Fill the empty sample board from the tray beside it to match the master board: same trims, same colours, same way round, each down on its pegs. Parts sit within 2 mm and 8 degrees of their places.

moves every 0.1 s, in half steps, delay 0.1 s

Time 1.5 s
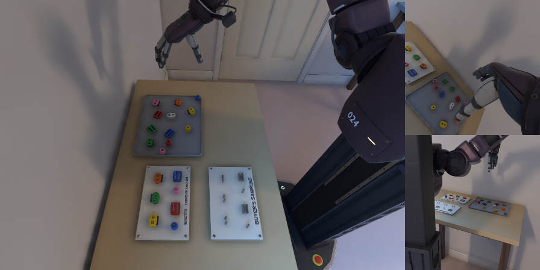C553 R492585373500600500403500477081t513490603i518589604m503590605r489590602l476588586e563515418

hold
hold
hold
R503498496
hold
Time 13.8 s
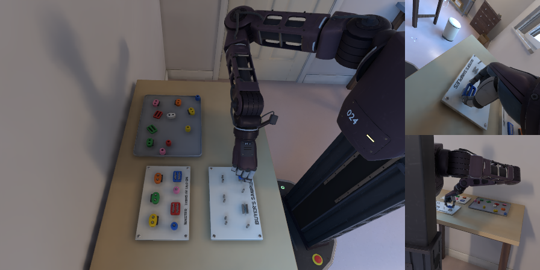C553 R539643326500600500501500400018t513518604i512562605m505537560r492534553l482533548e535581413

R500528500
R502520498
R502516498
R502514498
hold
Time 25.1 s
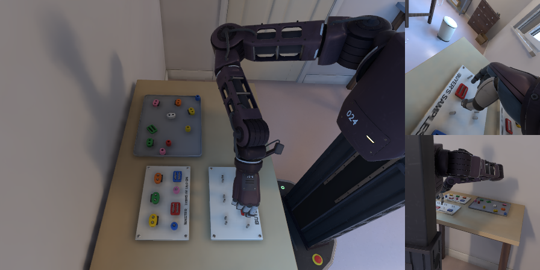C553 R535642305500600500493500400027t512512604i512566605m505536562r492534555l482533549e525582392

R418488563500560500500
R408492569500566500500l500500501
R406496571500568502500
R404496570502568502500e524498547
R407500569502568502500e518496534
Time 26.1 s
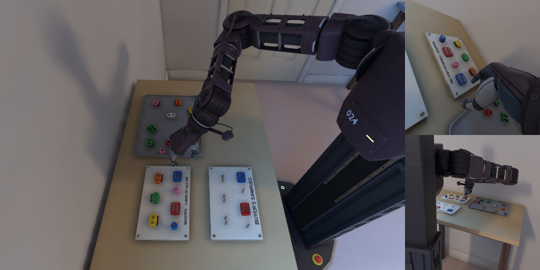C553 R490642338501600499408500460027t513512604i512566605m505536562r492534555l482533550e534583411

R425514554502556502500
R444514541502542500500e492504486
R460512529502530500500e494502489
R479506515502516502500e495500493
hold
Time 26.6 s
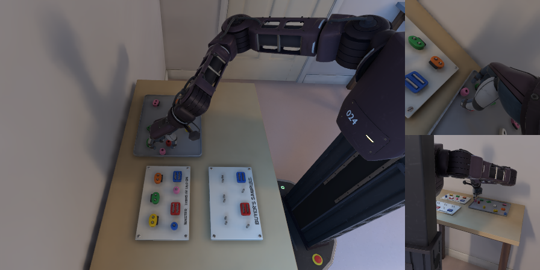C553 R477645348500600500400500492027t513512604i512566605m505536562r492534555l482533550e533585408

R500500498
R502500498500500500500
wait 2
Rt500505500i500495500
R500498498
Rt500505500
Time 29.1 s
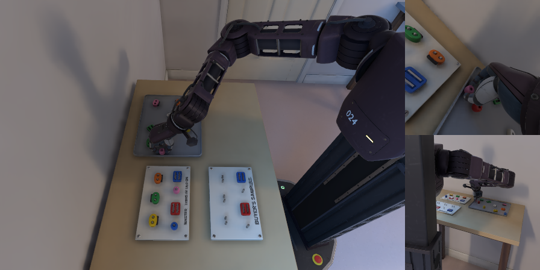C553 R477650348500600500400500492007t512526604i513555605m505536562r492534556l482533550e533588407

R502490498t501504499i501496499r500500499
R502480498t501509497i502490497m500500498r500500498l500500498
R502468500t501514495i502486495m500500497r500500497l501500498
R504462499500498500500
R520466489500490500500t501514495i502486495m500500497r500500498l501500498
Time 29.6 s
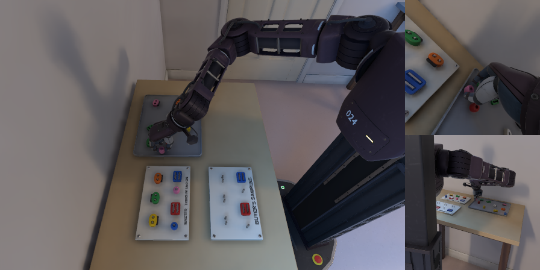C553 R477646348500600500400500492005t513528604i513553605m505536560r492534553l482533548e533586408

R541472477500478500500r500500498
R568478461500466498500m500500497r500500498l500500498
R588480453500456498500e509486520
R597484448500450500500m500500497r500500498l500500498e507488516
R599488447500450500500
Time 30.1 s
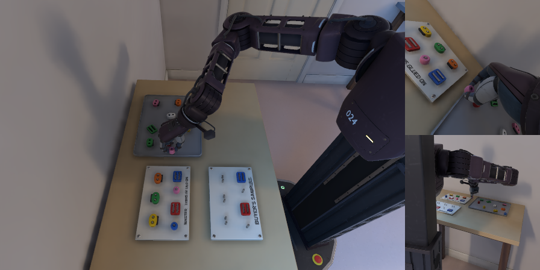C553 R490640341500600500405500468004t513528604i513553605m505536556r492533551l482533546e534583412

R599490447498448500500
R599494447500448498500m500501498r500501498l500501498
R597496446500450498500
R599498445500448498500
R599502447500448500500e488504478
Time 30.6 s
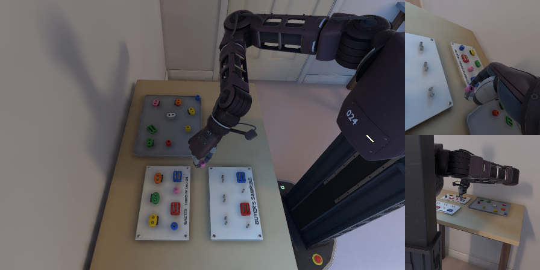C553 R513638328500600500426500433005t513528604i513553605m505537553r492534548l482534543e534584411

R597504446500450500500r499501499l500501499
R588506451498454500500
R577508457498460498500
R561510468500468498500
R545510476500478498500
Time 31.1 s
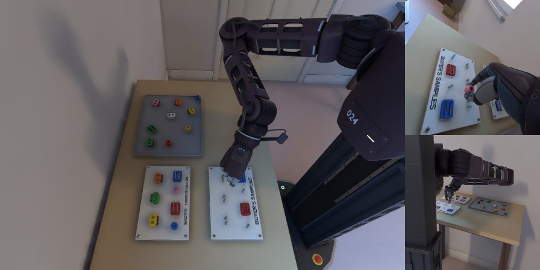C553 R534640317500600500456500410005t513528604i513553605m505537553r491535547l482535543e530586403

R525508486500488500500
hold
hold
hold
R500506500
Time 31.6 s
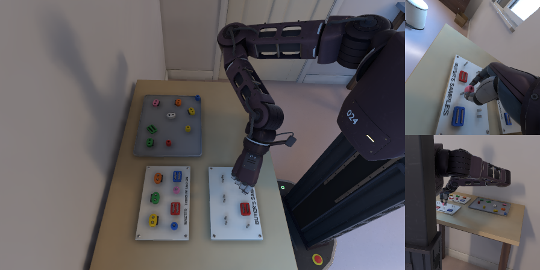C553 R538641315500600500463500407005t513528604i513553605m505537553r491535547l482535543e530588402

R502512500
R502516500
R500516500
R500522498
R502526498
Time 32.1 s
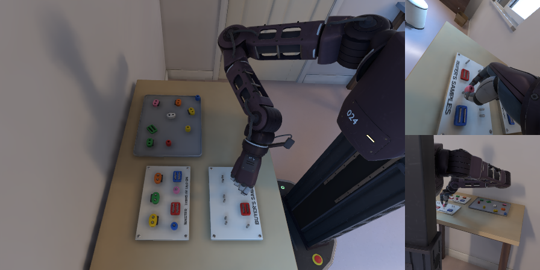C553 R538645315500600500463500407005t513528604i513553605m505537553r491535547l482535543e531590402

R502524498
R502518498
hold
hold
hold
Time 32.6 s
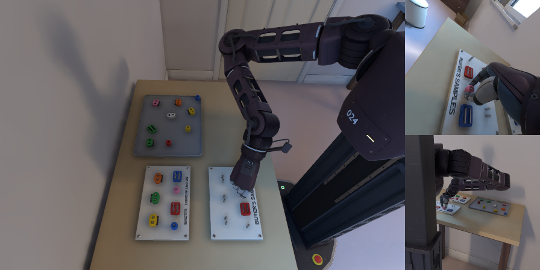C553 R538648315500600500463500407005t513528604i513553605m505537553r491535547l482535543e532592402

Rt501507498i501493498
Rt501500500i500499500
Rt500498500i500502500
Rt500496500i500504500
R500492500t500496500i500504500
R500482500
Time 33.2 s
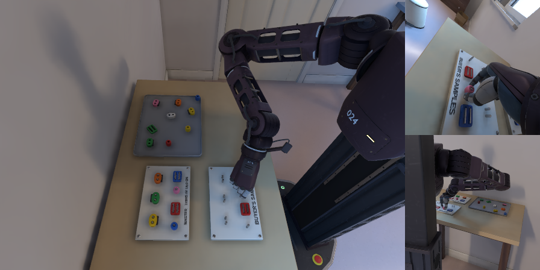C553 R538648315500600500463500407010t513524604i513556605m505537553r491535547l482535543e532592402

R500468498t500496500m500499504r500499503l500499503
R500462502i500501500m500500505e489468502
R492468521m500500505r500499506l501498505e500464524
R483478548m500500505l500499502
R474486579500498500500t500499500m500500504
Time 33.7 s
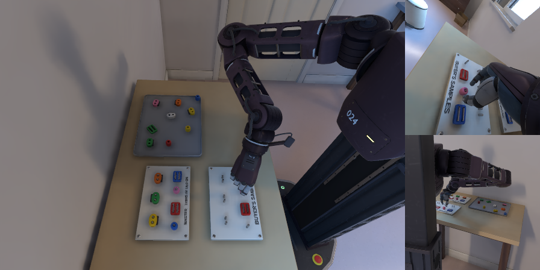C553 R537642318500600500463500407015t513520604i513559605m505537558r491534552l482533547e532586406

R466488602m500499503r500500502l500500501
R462490613500498500500m500500502
R459492615500498498500r500500502
R459496615l501500501
R459498615502498500500l501500501
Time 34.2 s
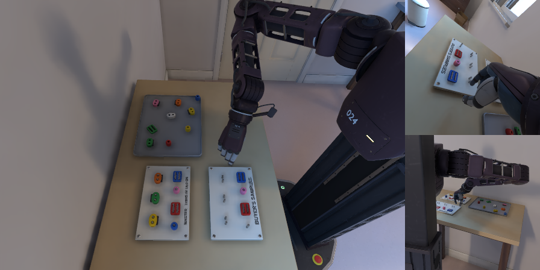C553 R529639342500600499465500406016t513520604i513559605m505536562r491534555l482533548e548574429

R460500613l500500501
R459500615502496500500l500500501
R459502615l500500501
R460502613500496500500
R462504613
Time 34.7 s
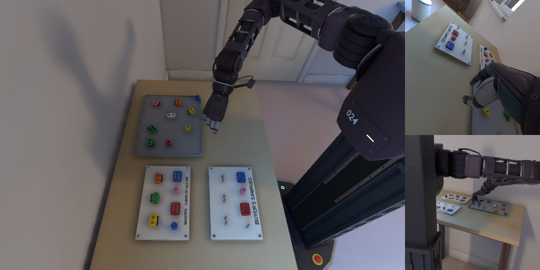C553 R518639370500600500466500406016t513520604i513559605m505536562r491534556l482533550e565569440

R462506613
R459510615502498500500
R460510611502496500500
R463512603
R468510590
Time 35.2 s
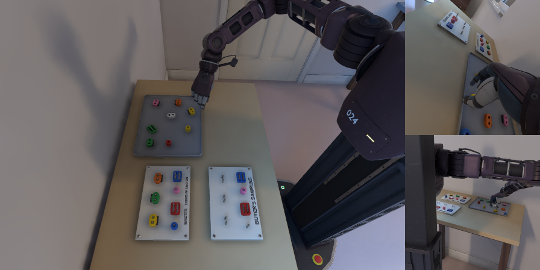C553 R509641398500600500468500405016t513520604i513559605m505536562r491534556l482533550e569569442

R476512569
R481510547500498500500
R492508525
R496502509
hold
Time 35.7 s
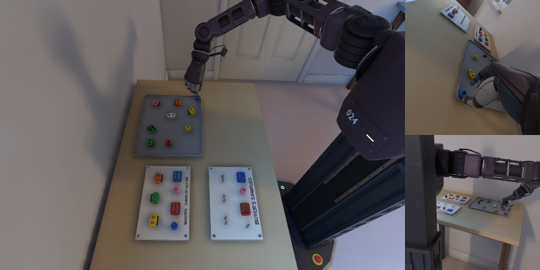C553 R504644411500600499469499405016t513520604i513559605m505536562r491534556l482533550e567570441

hold
hold
R503514496502500500500t500502500i500498500
R503526494t501507499i501493499m500500498r500500498l501500499
R503530494502500500500t500503500i500498500m499500500r500500499l501500500
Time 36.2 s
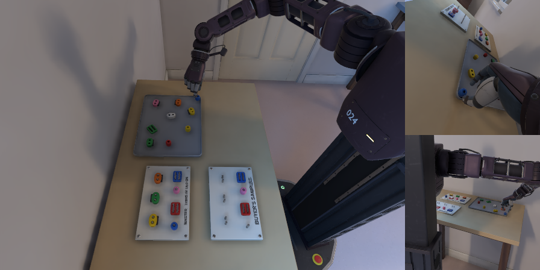C553 R504645411500600500469500405014t513520604i513558605m505536562r491534556l482533550e566571440

R501522496t501507499i501493499m500500499r500500498l500500499
Rt499497501i499503501m500500501r500500501l500500501
hold
R502500500t499495501i499505501
Rt500498500i500502500
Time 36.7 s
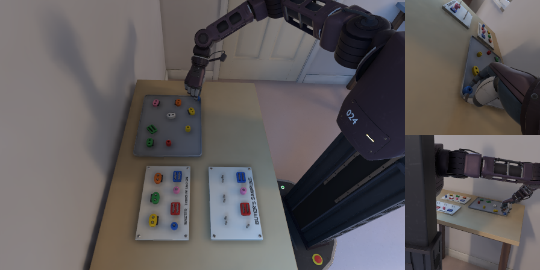C553 R504649411500600500469500405012t513522605i513557606m505536562r491534555l482533550e565571440

hold
Rt500507500i500494500
R500500498t500506500
Ri500494500
Rt500505500i501493500
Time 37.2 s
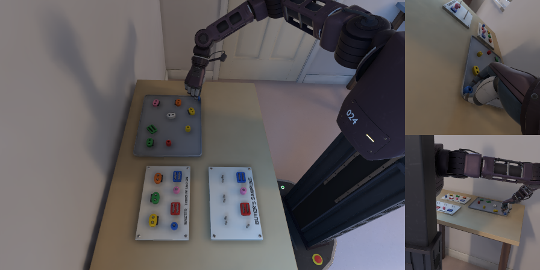C553 R504649411500600500469500405007t512525605i513554606m505536562r491534556l482533550e565571440

Rt501505499i501494499
Rt501509497i502491497m500500498r500500498l500500498
R500496498t501513495i502487495m500500497
R500486498r500500497l501500498
R500474498i501489496m500500497l501501498
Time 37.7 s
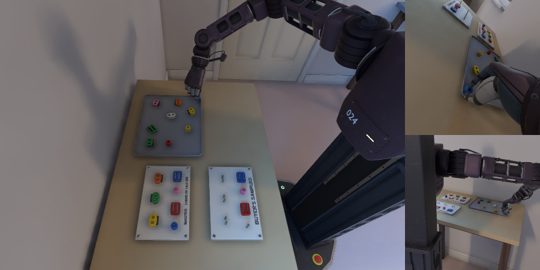C553 R504648411500600501469501405005t512526604i513552606m505537560r491534554l482533548e566571440

R502464498r500500498
R505462485m500500497r500500498l500500498
R511470461
R521480431500502500500i502488496m500500497r500500498l500500498
R527486403
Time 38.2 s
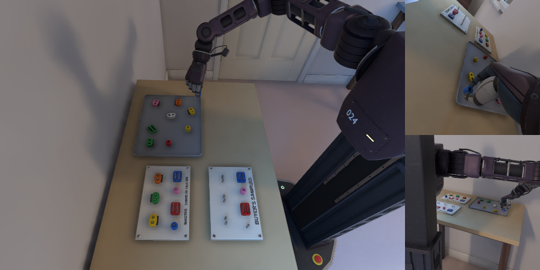C553 R506642405500600501469501405005t512526604i513552606m505537556r492533551l482533546e569569442

R531486386m500500498r500500498l500501498
R534488380500502500500
R534490378m500501498r500501498
R534492378498502500500
R534492378498502500500
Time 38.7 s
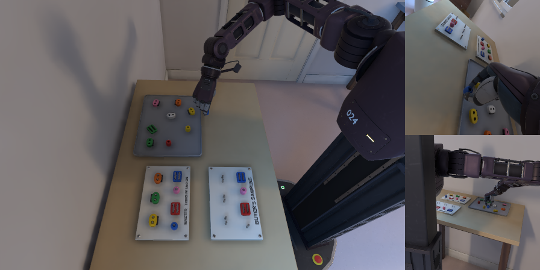C553 R514639377500600501467501405006t512526604i513552606m506538553r492534548l482534544e565570440

R534494380e444504472
R534494380
R536496380500502500500
R536498380
R536498378498504500500
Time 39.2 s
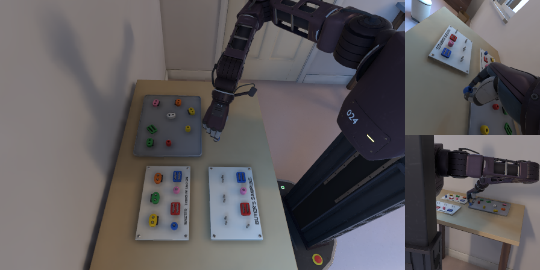C553 R522638349500600501466501406006t512526604i513552606m506538553r492534548l482534544e549573430

R534500378
R534500378
R534500380500502500500
R534502380e436538393
R536504380500504500500e444538382
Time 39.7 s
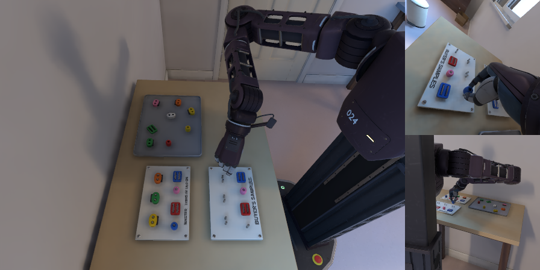C553 R529638321500600501465501406006t512526604i513552606m506538553r492534548l482534544e532583408

R536506380e455538378
R534506386e468538381
R530506398e479530391
R525506417500502502500e488522410
R519508436
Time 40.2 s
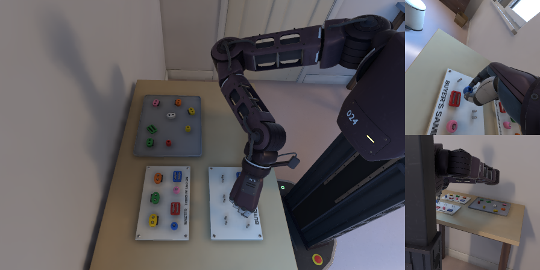C553 R536640295500600501463501407006t512526604i513552606m506538553r492534548l482534544e524590381

R513508460
hold
R503500494t502511497r500501499l500501499
hold
hold
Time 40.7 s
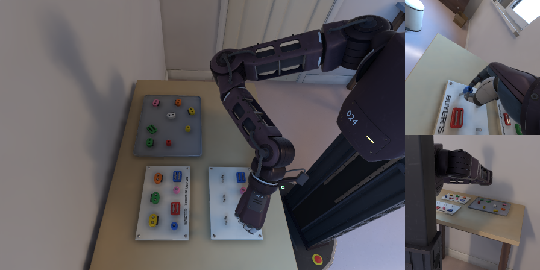C553 R538641290500600501463501407006t513526604i513552605m506538553r492535547l482535543e524592376

R502504500
R502508502
R504512503
R502514500
R502520498
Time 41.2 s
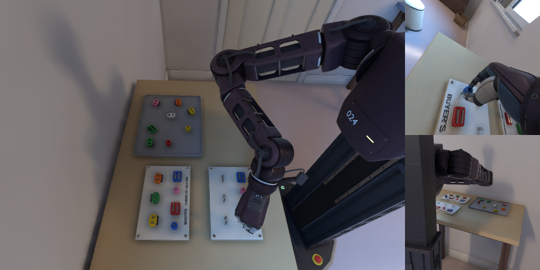C553 R538643291500600501463501407006t513526604i513552605m506538553r492535547l482535543e525593376

R502526498
R502524498
R500518498
hold
R502504498
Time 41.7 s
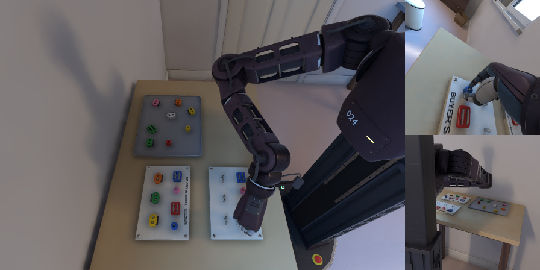C553 R538647291500600501463501407006t513526604i513552605m506538553r492535547l482535543e526596376

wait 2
Rt500506498i501494498
Rt500499500i500499500
Rt500498500i500502500
R502500498t500496500i500504500
R502492498t500491500i500510500m500500502r500500501l500500501
R502480498m500497504r500498503l501497503
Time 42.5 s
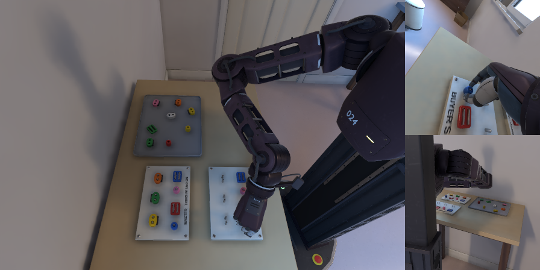C553 R538647291500600501463501407013t513521604i513557606m506538553r492535547l482535543e526596376

R500468500t500495500m500498506r500499505l500499503
R497462504m500499506l501499505
R490468521500508500500m500501505r500500502l500500504
R480478545500516500500r500500502
R466490575500524500500i500499500m500501502e509484577
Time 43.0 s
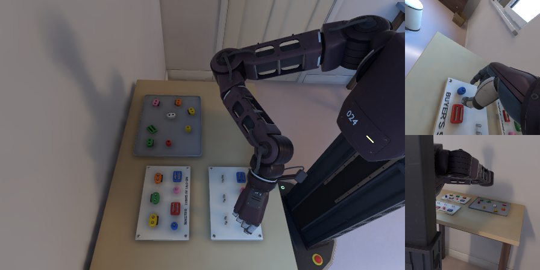C553 R536640294500600501458501409021t513516604i513563606m506536561r492534552l482533549e525593380

R456492598500530500500r500500502l500500501e517482599
R450494609500534500500r500500502e527482608
R449496613500536500500e536480608
R450498611500536500500
R450500609500536500500r500500501
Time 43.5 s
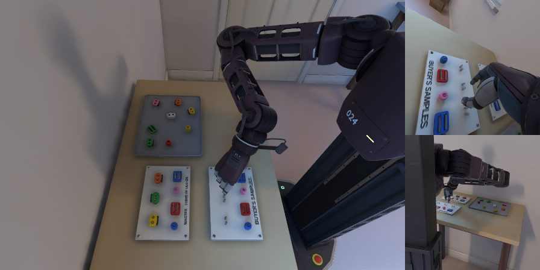C553 R525639320500600500436500423021t513516604i513562606m506537562r492534555l482533550e531588405

R450500611502536500500
R450500611502536500500
R450502609500536500500
R448504611500538500500
R448504611500536500500
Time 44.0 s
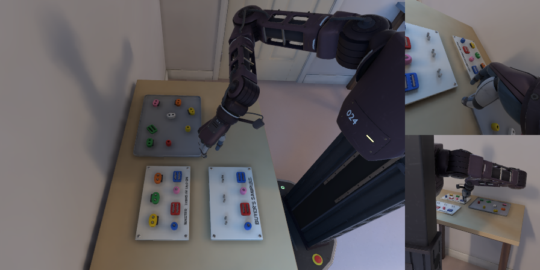C553 R512640346500600499416500446021t513516604i513562606m506537562r492534556l482533550e545583425

R450506611502536500500e552468552
R450506609502536500500
R448506611502536500500
R448508611500536500500
R450508609500536502500
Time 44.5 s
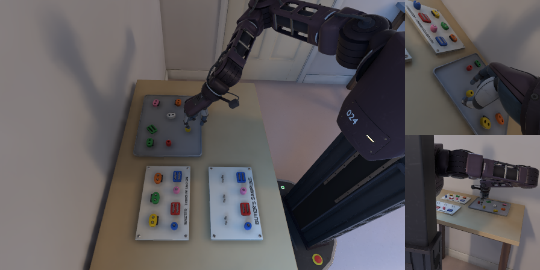C553 R500641373501600500404501473021t513516604i513562606m506537562r492534556l482533550e556576435

R450510611500536502500
R450510609502536500500
R453512601502534500500
R460512588502530500500
R468512567500522502500
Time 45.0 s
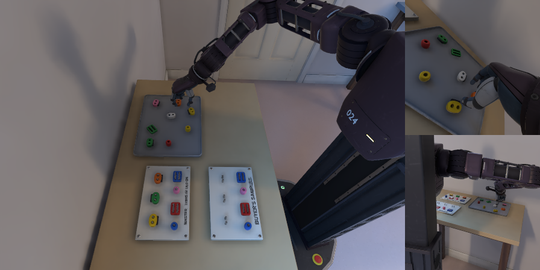C553 R489644398500600499400500501021t513516604i513562606m506537562r492534556l482533550e561575438

R477510547500516500500
R488506524
R497502508502504500500
hold
hold
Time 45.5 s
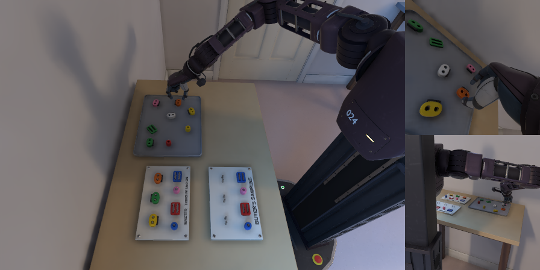C553 R486646405500600500400500508021t513516604i513562606m506537562r492534556l482533550e561575437

hold
R502514498
R503526496500498500500
R503530496
R500522498
R502512500
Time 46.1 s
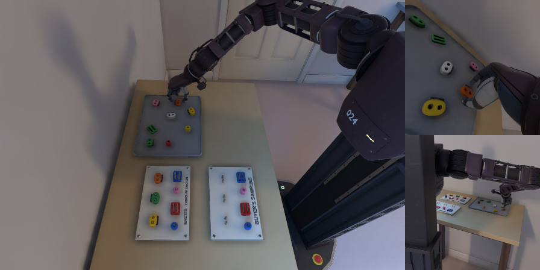C553 R486650404500600500400500507021t513516604i513562606m506537562r492534556l482533550e560577437

R502504498
R502500498
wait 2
Rt500505500i500494499
Ri500494500
hold
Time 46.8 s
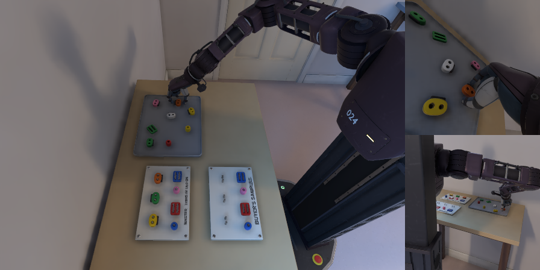C553 R486651404500600500400500507017t513518604i513560605m506537562r492534556l482533550e560577437

R500498498t500504500i500495500
Ri500494500
R500498498t500504500i501494500
R500490498t500503499i501495498
R502482498t500509498i501490497m500500498r500500498l501500499
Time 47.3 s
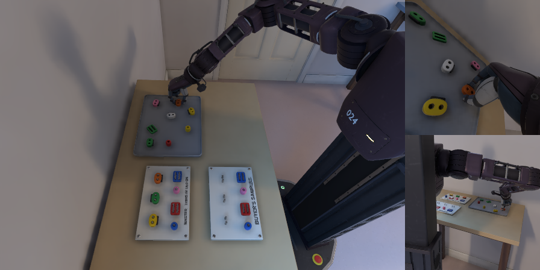C553 R486651404500600500400500507012t513521605i513555606m506537562r492534556l482533550e560577437

R502468498t501515496i502486495m500500497l501500498
R503462496502498500500t501516496r500500497
R506466487500486500500t502516495i503486495m500500497l500500498
R513478472500470500500r500500498l500500498
R522486457500450500500i502485495m500500497r500500498
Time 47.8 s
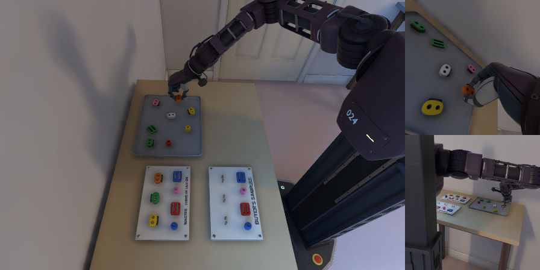C553 R487644403500600500400500502010t513523604i514554605m506537558r492534553l482533547e562574438

R526488444500438500500
R529488438500430500500t502515496m500500497r500500498l500500498
R532490437500428500500
R532492437500428500500m500500498r500500498e489492496
R532494437498428500500m500501498r500501498l500501498
